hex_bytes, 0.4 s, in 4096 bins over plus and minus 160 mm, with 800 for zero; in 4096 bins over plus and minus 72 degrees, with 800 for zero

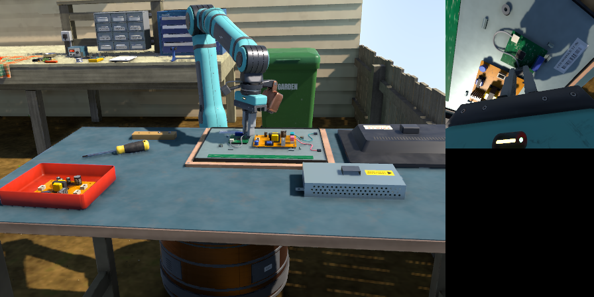R 68 400 1284, -7 100 -4, -54 0 84, 16. Base. Camera 1296, -1 33 94, 100 4 0

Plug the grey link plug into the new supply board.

8107F276A7FA7F8823FFF800800800
